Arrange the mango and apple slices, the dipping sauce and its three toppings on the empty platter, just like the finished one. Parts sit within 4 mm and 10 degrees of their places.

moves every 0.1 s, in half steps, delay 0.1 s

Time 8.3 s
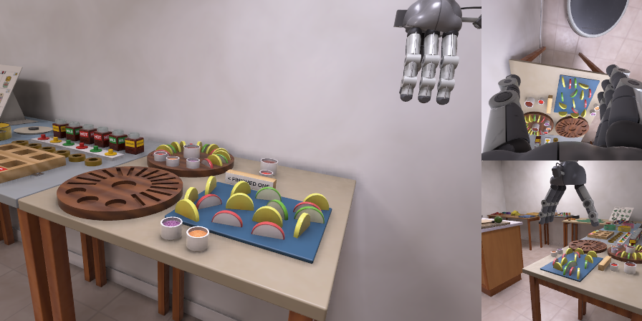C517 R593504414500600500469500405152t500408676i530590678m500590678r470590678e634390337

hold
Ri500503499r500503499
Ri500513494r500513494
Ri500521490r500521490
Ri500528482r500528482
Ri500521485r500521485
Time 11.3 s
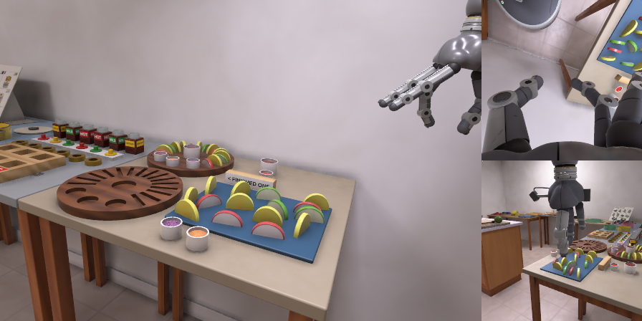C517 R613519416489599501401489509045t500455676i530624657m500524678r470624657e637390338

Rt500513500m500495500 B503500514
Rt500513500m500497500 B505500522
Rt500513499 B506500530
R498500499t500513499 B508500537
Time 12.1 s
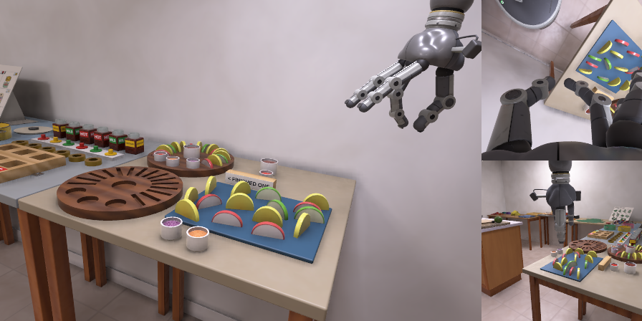C517 R585519405489599499401489488016t500476675i530623657m500515677r470623657e625390335

R497500500t500501500i500501500m500502500r500501500 B514501565
R498500499t500505499i500498502m500495498r500498502 B514501570
Rt500499502i500502498m500510504r500502498 B515501574
B516501577
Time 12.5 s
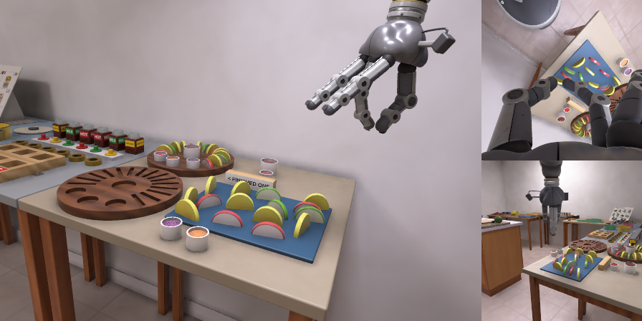C517 R559519389490599497406489467007t500481674i530622659m500511675r470622659e613390328

B517501579
B517501581
B517501583
Rm500501500 B517501583
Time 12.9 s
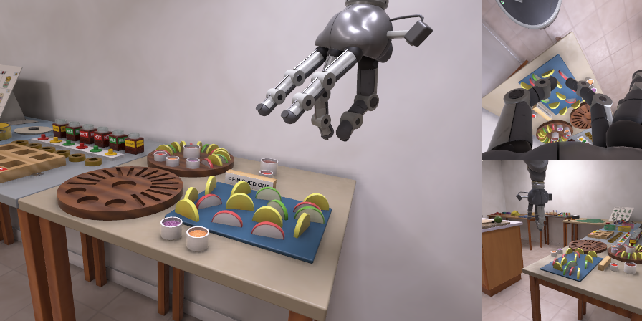C517 R534519364491599494417489445015t500480676i530624657m500518678r470624657e602390318

B517501582
B517501581
B517501579
B516501576
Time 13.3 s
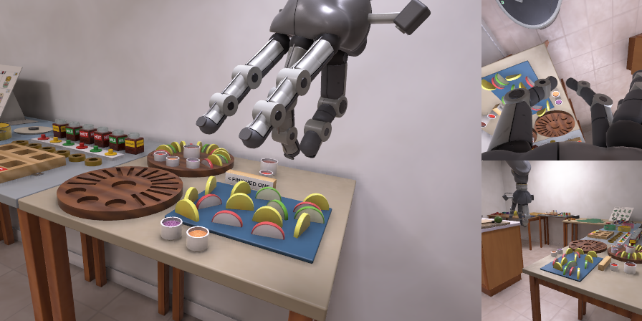C517 R516519334493599492433489427016t500479676i530624657m500519678r470624657e593390306

B515501573
B515501569
B514501564
B512501559
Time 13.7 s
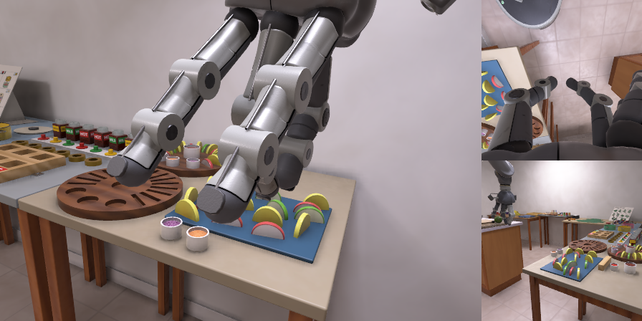C517 R507519304494599491450489414016t500479676i530624657m500519678r470624657e588390294

B511501553
B510501546
B509501540
B507501533
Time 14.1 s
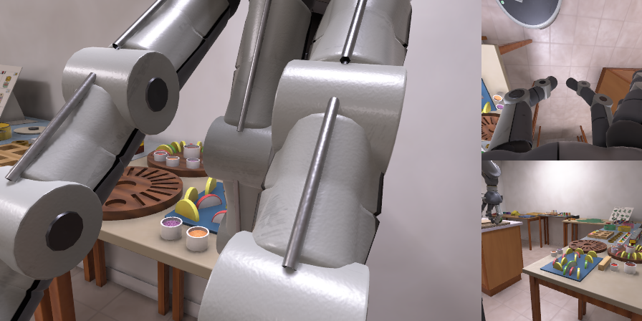C517 R505519283496599490463489408016t500479676i530624657m500519678r470624657e586390285

R500498503 B505501526
B504501518
R500500503 B502501510
hold
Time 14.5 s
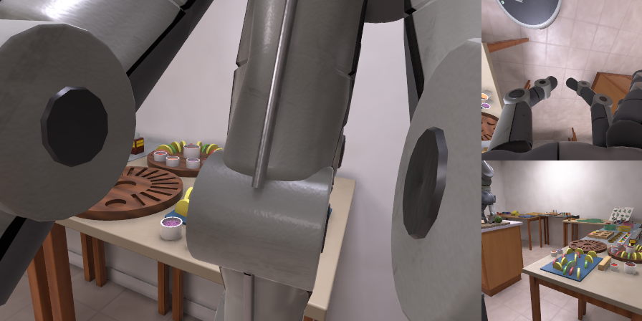C517 R505519275496599490469489406016t500480676i530624657m500519678r470624657e586390281

B502500497
B506500492
B511500486
B515500481
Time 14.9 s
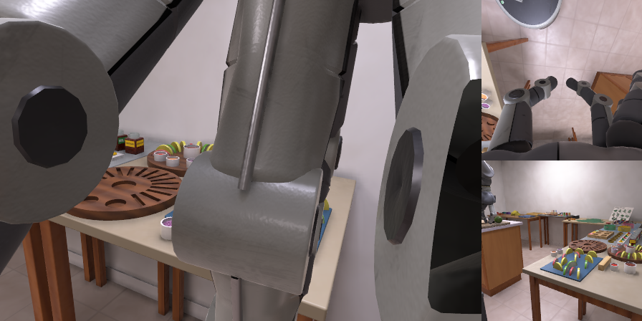C517 R503519275496599490467489406016t500480676i530624657m500519678r470624657e585390280

B518500475
R499500502 B522500469
B526500464
B529499460
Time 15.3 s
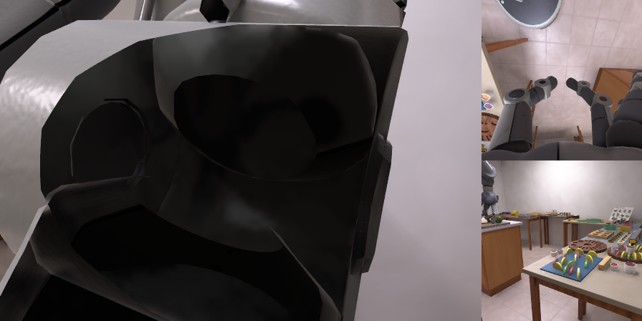C517 R497519277495599490460489409016t500480676i530624657m500519678r470624657e578390275

R500500500 B532499455
B536499451
B540498447
B543498441
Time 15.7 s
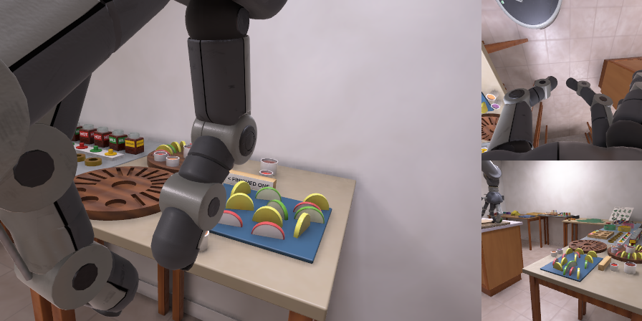C517 R488519282494599491447489416016t500480676i530624657m500519678r470624657e568390268

B545497439
R499500502500502500500 B548497435
B551496433
B554496430
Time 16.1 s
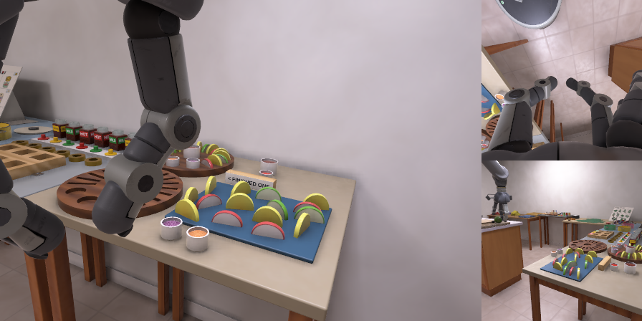C517 R476519291492599493431489428016t500480676i530624657m500519678r470624657e552390262

B556496428
B557495426
B559495424
B561495423
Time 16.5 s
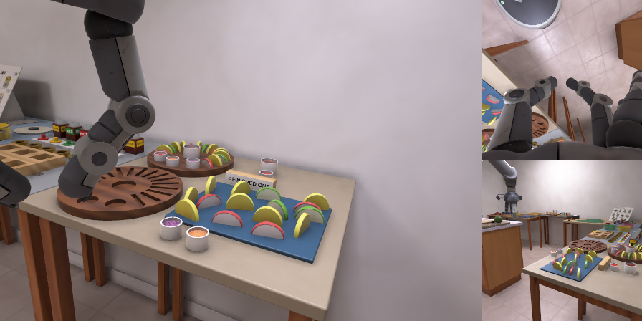C517 R464519305491599495417489446016t500480676i530624657m500519678r470624657e531390259

B563495422
B564495419
B565494418
R502500501 B565494417
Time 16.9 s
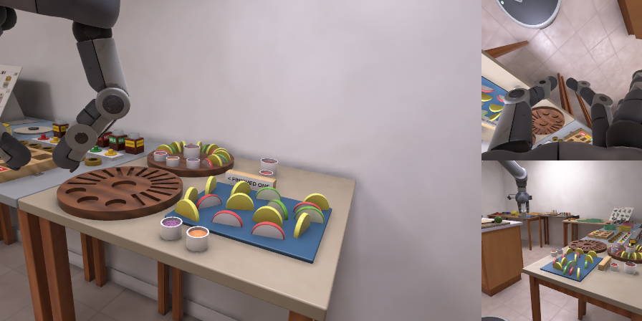C517 R455519321490599497406489469016t500480676i530624657m500519678r470624657e508390260

B566494418
B566494418
B566494417
B566494418
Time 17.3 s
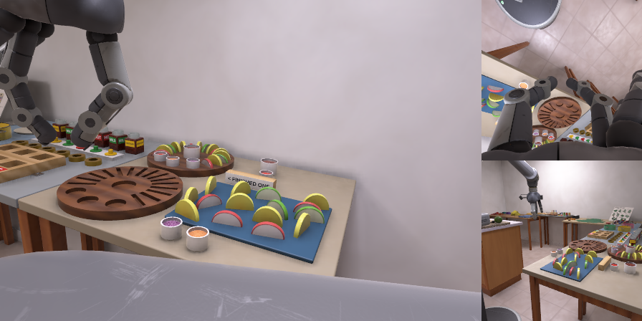C517 R450519341489599500401489494016t500480676i530624657m500519678r470624657e486390268

B566494418
B565494418
B563494420
B562494422
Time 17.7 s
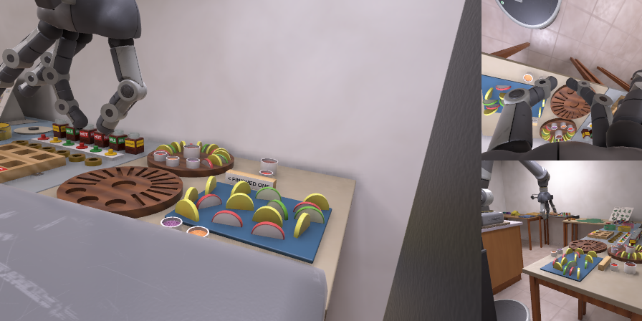C517 R450519361490599503403489520016t500480676i530624657m500519678r470624657e466390281

B561495424
B560495427
B558495429
B556496432
